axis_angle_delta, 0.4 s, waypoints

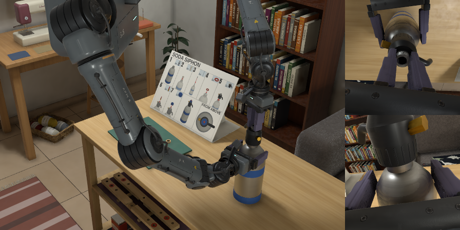R 482 80 982, 52 85 -7, 85 -52 0, 91. L 481 79 1084, 0 0 -100, -66 75 0, 23. Base. Camera 438 -1180 1847, -16 85 -51, 98 18 0

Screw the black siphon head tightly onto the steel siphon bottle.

right position: 0.0 -0.1 0.0; rotation: -0.77 -0.45 -0.46 0.2; gripper: 8.1
left position: 0.0 0.1 -0.1; rotation: 0.03 -0.05 -1.00 5.6; gripper: 4.0
